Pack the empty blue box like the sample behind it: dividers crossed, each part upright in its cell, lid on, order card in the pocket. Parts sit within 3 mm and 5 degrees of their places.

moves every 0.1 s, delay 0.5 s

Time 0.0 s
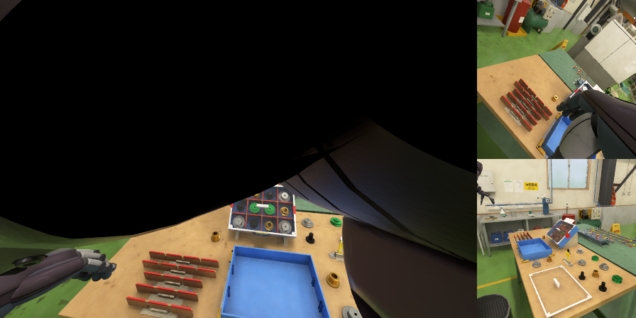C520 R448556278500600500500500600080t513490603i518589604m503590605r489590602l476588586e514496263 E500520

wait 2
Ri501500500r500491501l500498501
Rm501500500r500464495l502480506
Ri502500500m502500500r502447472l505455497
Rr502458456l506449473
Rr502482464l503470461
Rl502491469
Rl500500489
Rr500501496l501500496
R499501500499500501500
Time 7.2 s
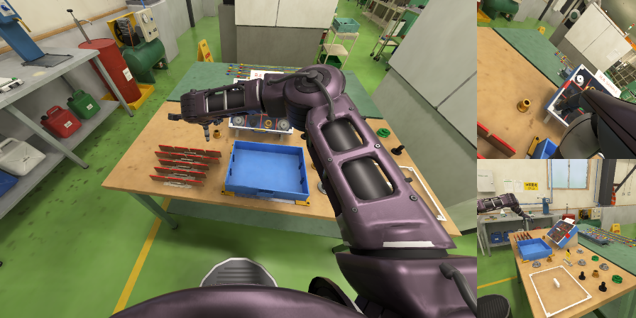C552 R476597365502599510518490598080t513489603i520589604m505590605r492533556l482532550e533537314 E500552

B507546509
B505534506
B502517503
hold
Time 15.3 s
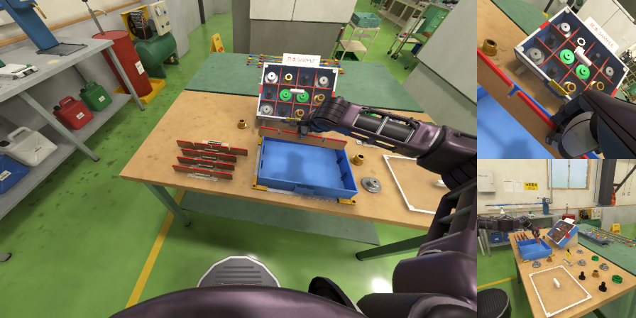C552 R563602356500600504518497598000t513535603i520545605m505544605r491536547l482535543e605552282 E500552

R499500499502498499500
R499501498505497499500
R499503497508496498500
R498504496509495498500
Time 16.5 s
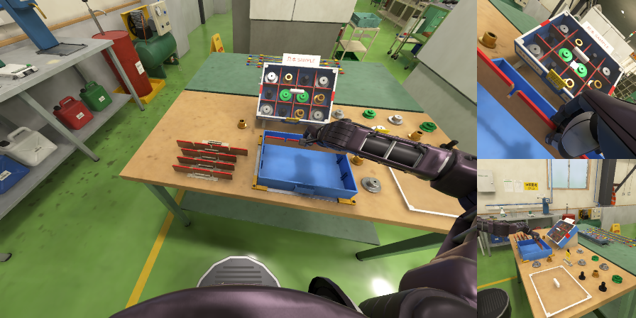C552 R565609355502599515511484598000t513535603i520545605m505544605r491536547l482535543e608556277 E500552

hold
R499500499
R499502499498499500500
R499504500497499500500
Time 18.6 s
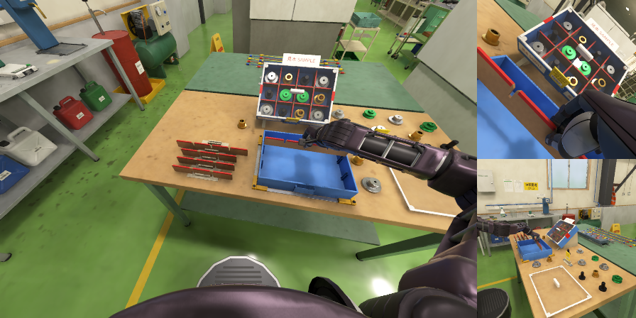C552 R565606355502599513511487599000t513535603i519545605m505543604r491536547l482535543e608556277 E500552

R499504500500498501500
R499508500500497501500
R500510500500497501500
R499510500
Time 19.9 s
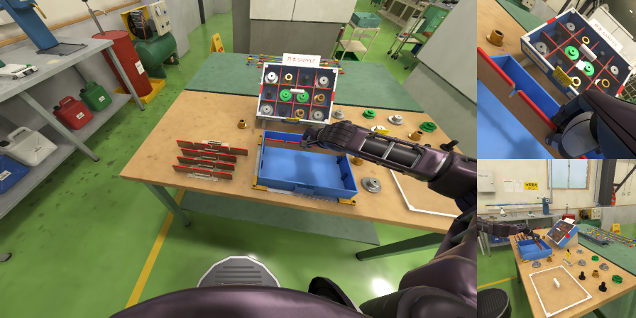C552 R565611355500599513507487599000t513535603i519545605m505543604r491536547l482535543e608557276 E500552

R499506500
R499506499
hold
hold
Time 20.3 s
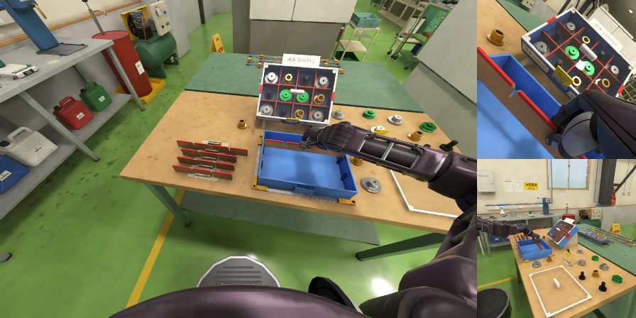C552 R565612355500599513507487599000t513535603i519545605m505543604r491536547l482535543e608557277 E500552

hold
R499506500500500499500
R499513500
R499517499499500499500
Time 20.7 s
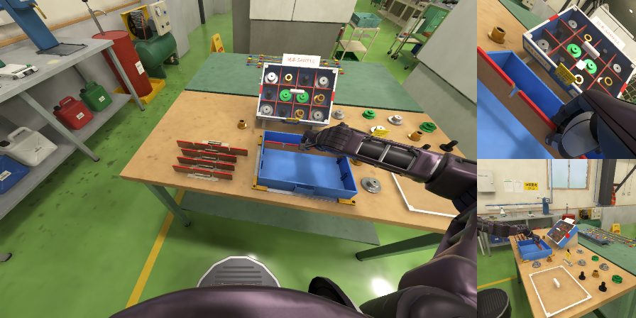C552 R565614355500599513507487599000t513535603i519545605m505543604r491536547l482535543e607558277 E500552

R499517499t504528484i496482490m499486491
R499513499t501510496i499493497m500495497
R499509499t500499500i500501500m500501500
Rt500497500i500503500m500503500
R499501499t500496500i500504500m500504500
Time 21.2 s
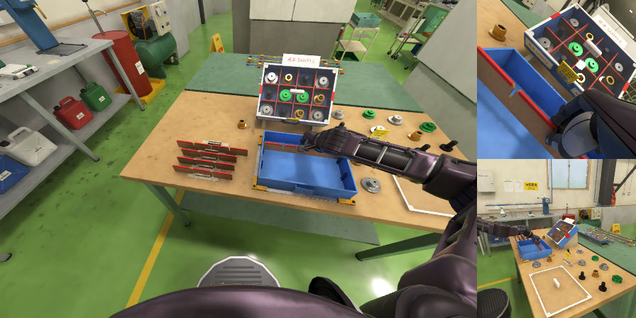C552 R565617355501599513507487599000t513535603i519545605m505543604r491536547l482535543e607560278 E500552

Rt500494501i500506500m500507500r500499503l500499503
hold
Rr500498505l501498505
R499493500r500500503l500500503
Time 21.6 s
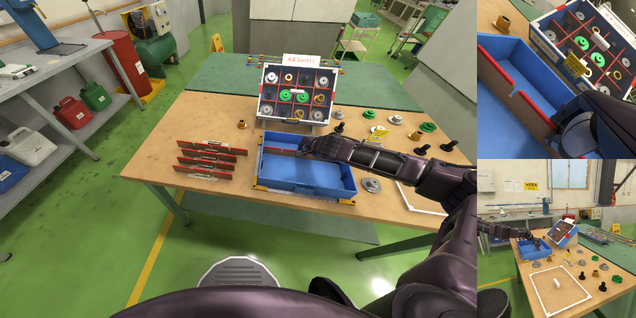C552 R565622355501599512507488599001t513532603i520547605m505546605r491536547l482535543e606562278 E500552

R498483500r500501503l500500502
R488472500r500500502l500500501
R473465502500501500500l500500501e493487514
R457469504499502500500e484488526
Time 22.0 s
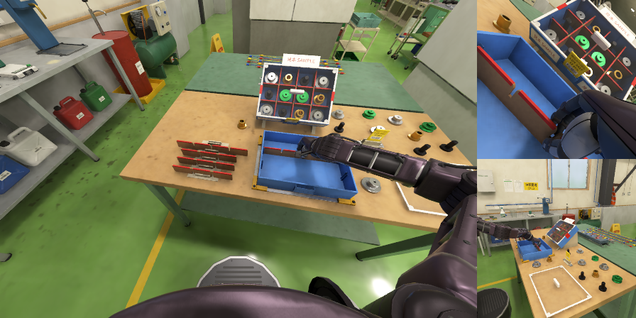C552 R565623355501599512507488599013t513527604i520553605m505552605r491535550l482534546e606562278 E500552

R446481505498502500500r500500501l501500501
R440492506498502500500
R439498506498502500500
R438499505r500499501e456493539
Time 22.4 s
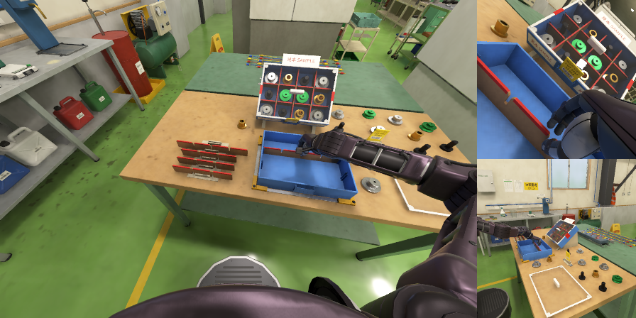C552 R560613356501599512508488599014t513526604i520553605m505553605r491535554l482533548e605558280 E500552

R438499505499502500500l500499501e451482538
R439499505499502500500e447474535
R439499505498502501500
R439499505498502501500
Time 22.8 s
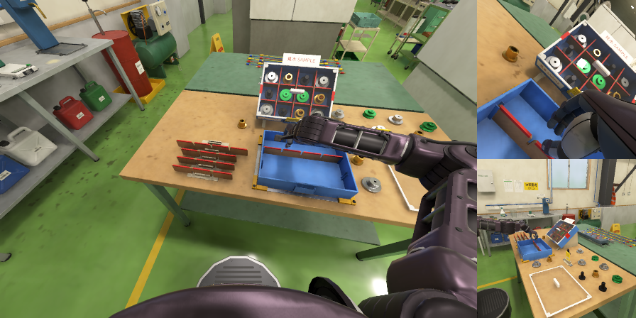C552 R539608358501600509511490599014t513526604i520553605m505553605r491535554l482533549e593558294 E500552

R439498505499502500500
R439499505499502500500
R439499505499502500500
R441502505499502500500
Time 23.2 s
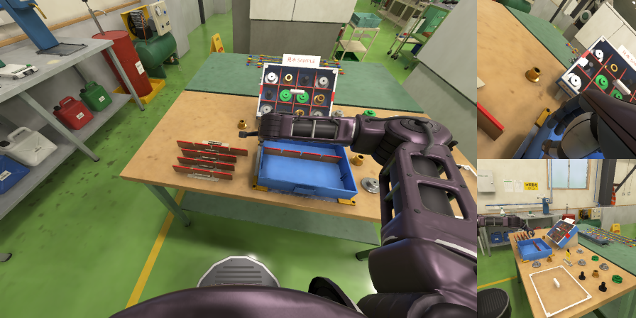C552 R515608360501600507513493599014t513526604i520553605m505553605r491534555l482532550e573551308 E500552

R445505504499502500500
R457511503e449486498
R473517501e467494497
R488514502e486506497
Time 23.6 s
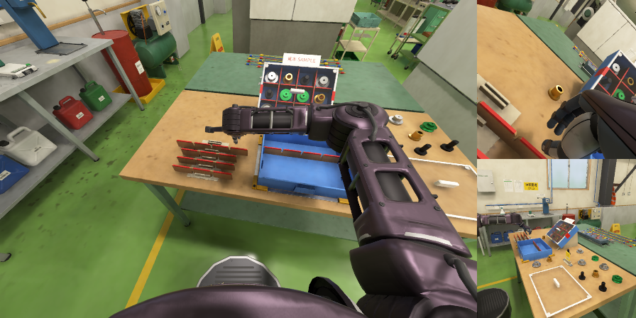C552 R494608363501600505516495599014t513526604i520553605m505553605r491534555l482532550e550553315 E500552

R496509500500500501500
hold
R500500499
hold
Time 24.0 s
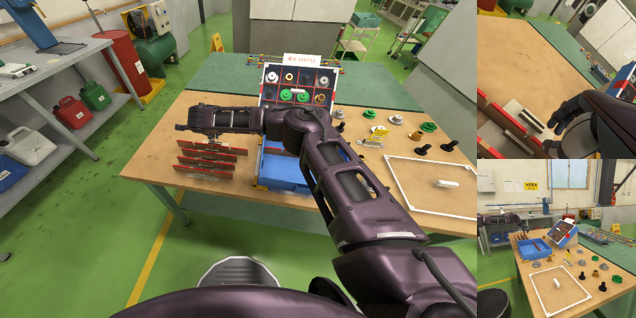C552 R475611364501600503518496598014t513526604i520553605m505553605r491534555l482532550e531552314 E500552

R500501499
R500507500
R500514501t500504500i500496500m500496500e500517498
R500518500e498521498
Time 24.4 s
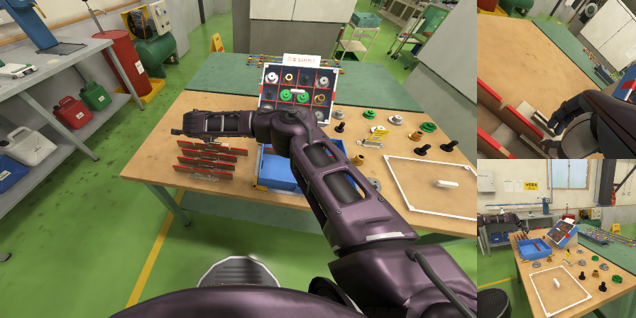C552 R473614365501600504518496598014t513526604i520553605m505553605r491534555l482532550e530556314 E500552

R500517500t500504500i500495500m500496500e499520497
R500510499500500500500t499504500i500495500m500496500
R500504499t499504500i500495500m500496500
Rt500504500i500495500m500496500
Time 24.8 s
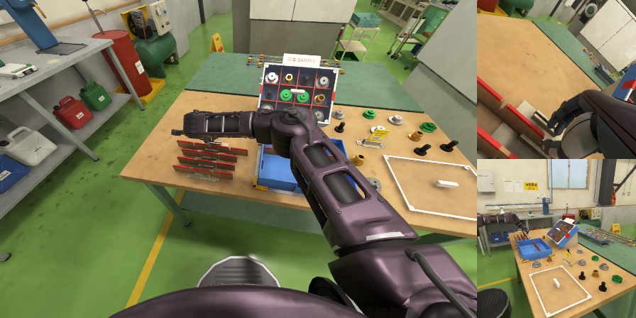C552 R473616365501600504518496598014t513526604i520553605m505553605r491534555l482532550e530558314 E500552

Rt500501500i500499500m500499500
Rt502518492i498491496m499493496r500500499l500501499
Rt505533480i496484491m499485490r500500497l501500498
Rt507540470i494478487m499480486l501500498
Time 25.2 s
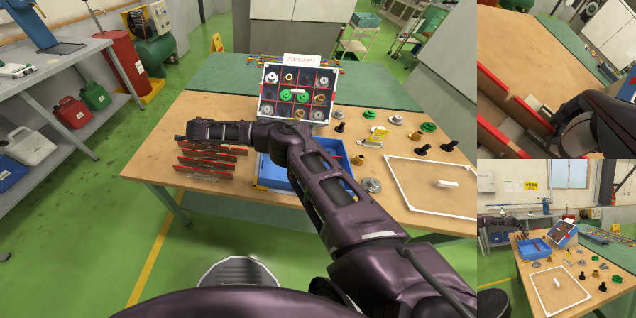C552 R473622365501600503518497598003t513531604i520547605m505547605r491534555l482532550e529563313 E500552

Rt508538472i495478487l501500498
Ri496477487r500500498l501500498
R500494499m499480486r500500498
R499484499r500500498l500500498
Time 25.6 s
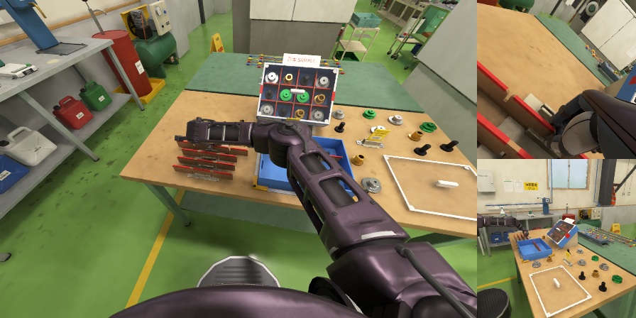C552 R473622365501600503518497598000t512534604i520545605m505545605r492534555l482533550e529563313 E500552

R501469498
R503456497r500500498l500500498e508470505
R513451495e518456506
R527457491
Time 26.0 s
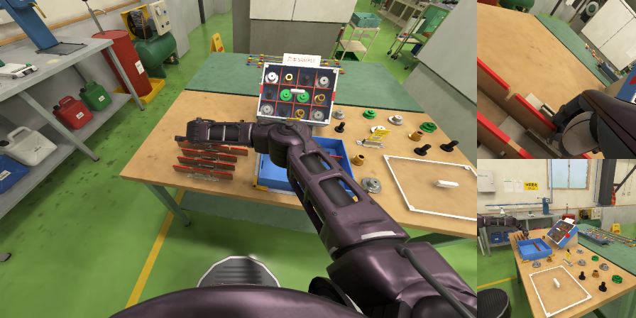C552 R473622365501600503518497598000t512536603i520545605m505545604r492534552l483533547e530563313 E500552

R541470486t508537473r500501498l500501499e541448499
R550486483e543447494
R555495481e542452490
R556501480e545466487
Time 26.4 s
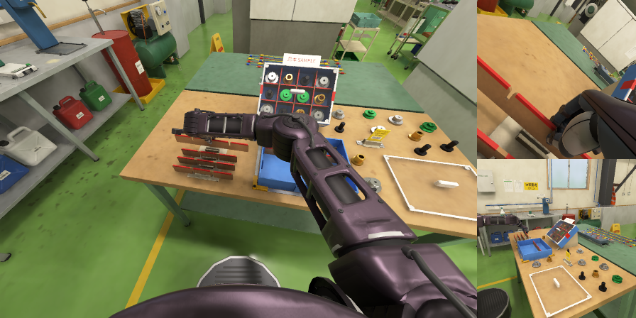C552 R474609365500600504518496598000t512536603i520545605m505545604r492533550l482533545e533552315 E500552

R556502481e547480486
R555503481e550490484
R555502481e552496481
R554502481e552499478
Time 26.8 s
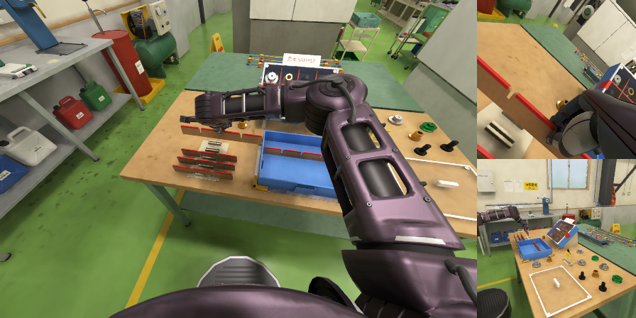C552 R490599360500600504518496598000t512536603i520545605m505545604r492534548l482534544e550534313 E500552

R554502481e554505474
R554502481
R554502481
R554502481500500500500
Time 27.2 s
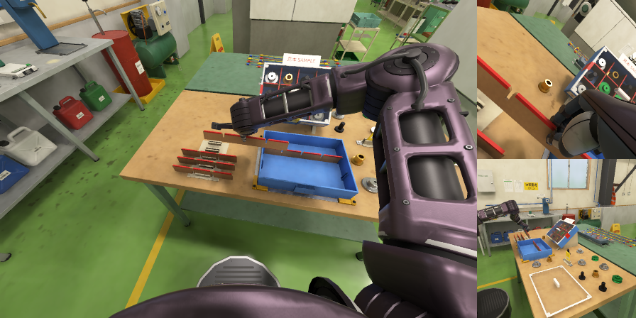C552 R515600351500600504518496598000t512536603i520545605m505545604r492534548l482534544e569528307 E500552

R553503481e549517454
R551503482e544521452
R544505485e534523457
R531507489e523519468
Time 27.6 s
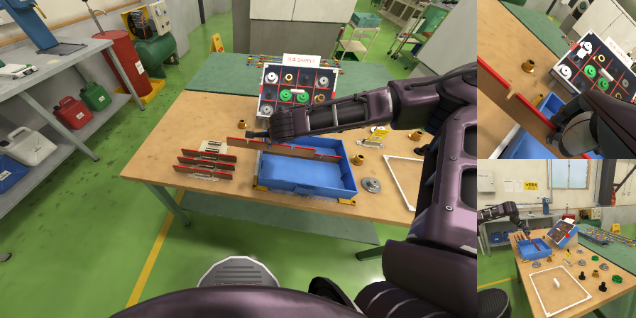C552 R534601345500600504518496598000t512536603i520545605m505545604r492534548l482534544e590531295 E500552

R517508494
hold
hold
hold
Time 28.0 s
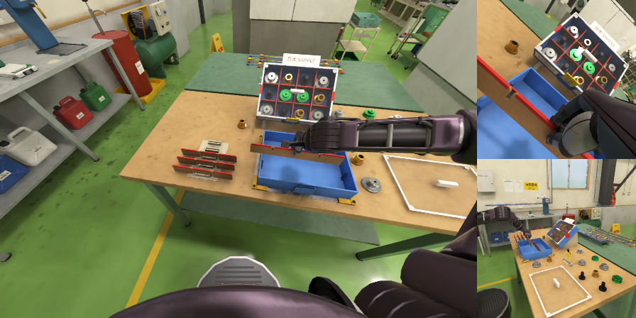C552 R555602338500600504518496598000t512536603i520545605m505545604r492534548l482534544e607538277 E500552

hold
Rt508536474i494476486m498479486r500501499l500501499
hold
hold
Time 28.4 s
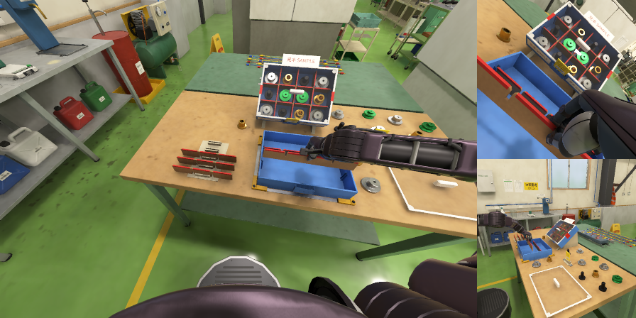C552 R561605336500600504518496598000t512536603i520545605m505545604r492534548l482534544e610541273 E500552

R499499500
hold
hold
R499502499504500499500
R499505499507500498500
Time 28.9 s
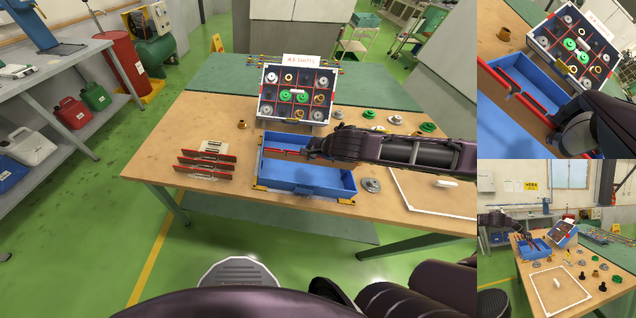C552 R561605336500600504518496598000t512536603i520545605m505545604r492535547l482535543e610541273 E500552

R499508498507499498500
R499510498505499499500
R499512499
R499513500e501511500
R499509500e500511500
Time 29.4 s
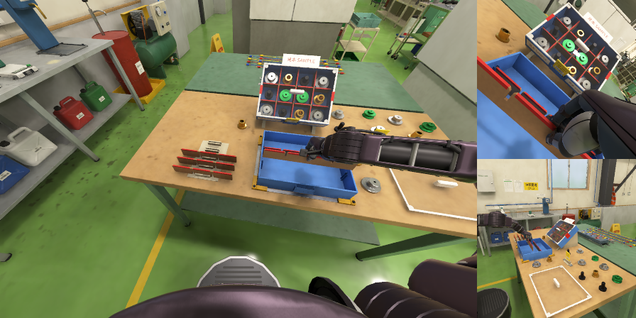C552 R561606336502600509518490598000t512536603i520545605m505545605r492535547l482535543e610542272 E500552

Re500507499
R499500499
hold
hold
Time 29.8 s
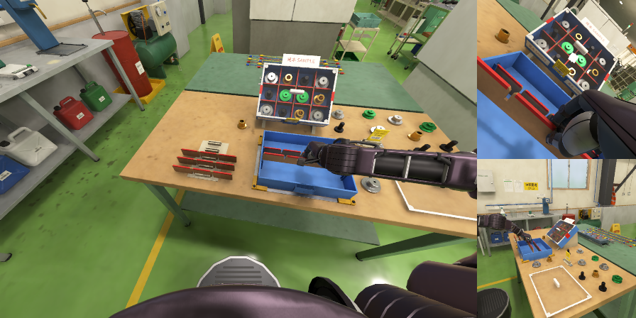C552 R561610336502599513517487598000t512536603i520545605m505545605r492535547l482535543e610545273 E500552

R499502499
R499505499
R499507499
R499506500
R499504500
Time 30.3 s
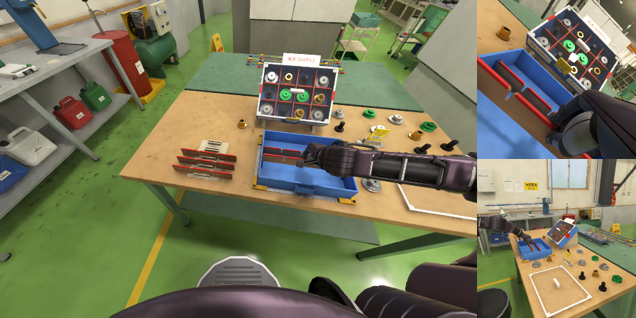C552 R561610336502599513517487598000t512536603i520545605m505545605r492535547l482535543e610547272 E500552

hold
hold
hold
R499506499
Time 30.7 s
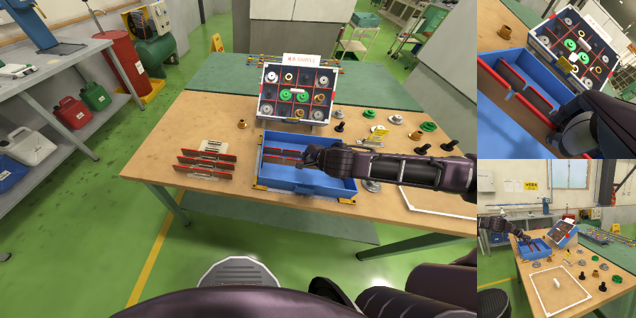C552 R561612336502599513517487598000t512536603i520545605m505545605r492535547l482535543e610548273 E500552

R499513500500500499500
R499517500
R499517500t506529483i495481490m498484490r500501500
R499513499t502511496i498493497m499494497
R499509499t500499500i500501500m500501500r500499500
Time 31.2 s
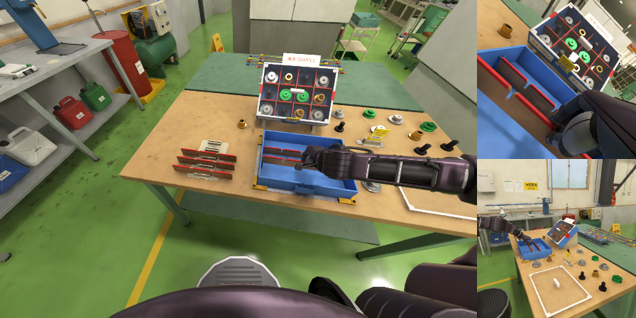C552 R561613336502599513517487598000t512536603i520545605m505545605r492535547l482535543e610548273 E500552

Rt500497500i500503500m500503500r500499500
Rt500496500i500505500m500504500
Rt500493500i500506500m500506500r500500503l500500502
Rm500504500r500499503l500499503
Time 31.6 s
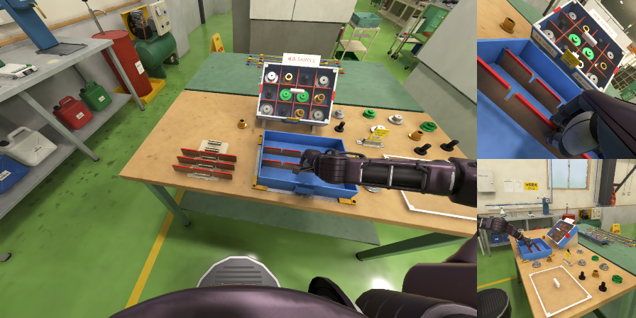C552 R561620336503599513517487598000t512535604i520545605m506545605r492536547l482535543e609551275 E500552

Rt500496501i500502500r500499506l500498505
R499494500l500499503
R498483500r500500502l500500503e502490498
R489472502r500500503l501500503
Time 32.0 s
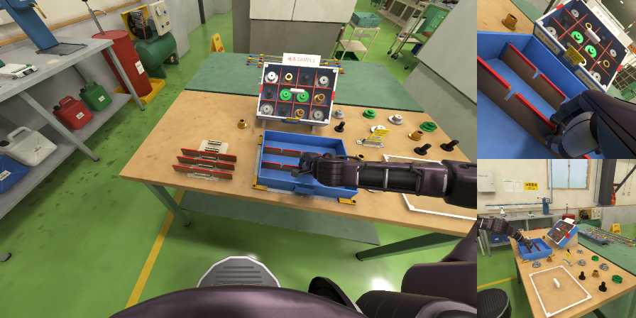C552 R561621336503599513517487598005t512531604i520550605m505549605r492535547l482535543e609552275 E500552

R474466505499500500500
R458471508498500500500
R447482511498500500500e467488544
R441492512e456489550
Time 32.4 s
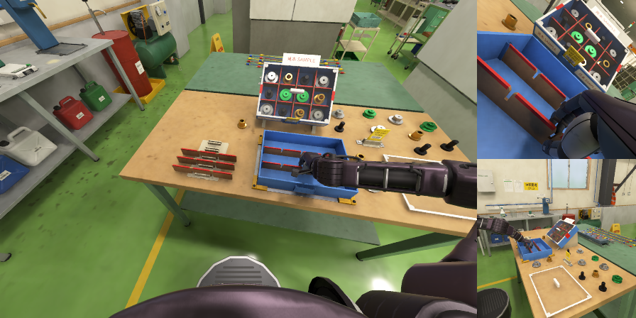C552 R561619336503599513517487598014t512526605i520553605m505552605r492534553l482533548e609550275 E500552

R439497512498500501500e450484548
R439499511e440476545
R440499511498500501500e436473538
R440499511e434476531
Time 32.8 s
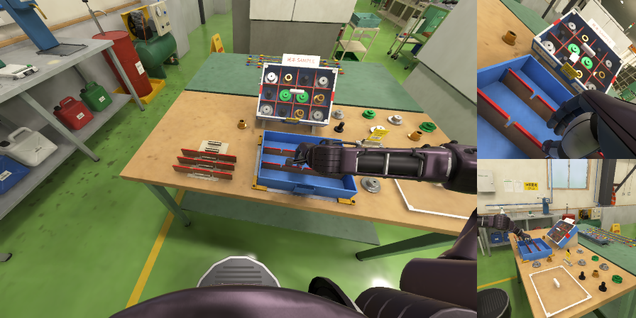C552 R547609339503599511517489598014t512526605i520553605m505552605r492534556l482533550e601545286 E500552

R440499511499500500500e435483524
R440499511499500500500
R440499512498501501500
R440499511
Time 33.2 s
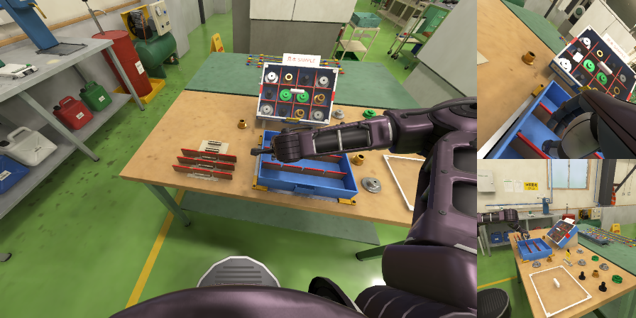C552 R527608343502600509517491598014t512526605i520553605m505552605r492534556l482533550e579537304 E500552

R440499511499500501500
R442502510499500500500
R446506510499500500500
R457512508e465530500
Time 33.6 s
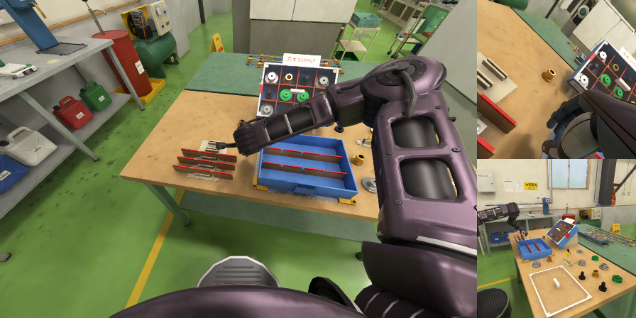C552 R503608348502600507518493598014t512526605i520553605m505552605r492534556l482533550e555534312 E500552

R474517505500499501500e481535501
R489516502e493527501
R497509500e497512500
Re501503500
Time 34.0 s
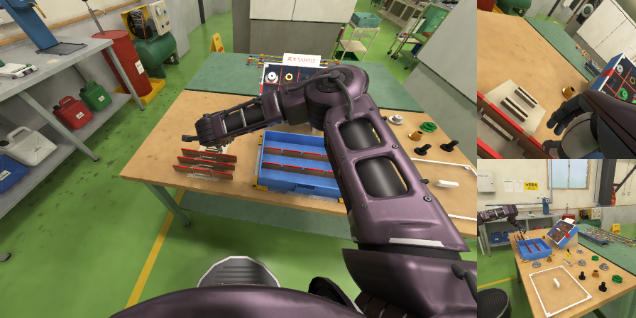C552 R480608353501600504519496598014t512526605i520553605m505552605r492534556l482533550e535540314 E500552

hold
hold
hold
hold
